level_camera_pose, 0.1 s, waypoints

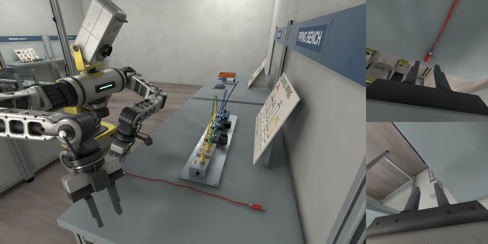R -178 372 309, 24 94 -24, 70 0 72, 36. L -255 446 606, -34 94 7, -19 0 -98, 36. Base. Camera 497, -1 42 91, 100 2 0
R456593327524594476570500572036 L436612402466594507481500402036 B500500500

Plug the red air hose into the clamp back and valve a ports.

L436619401466594506481500402036
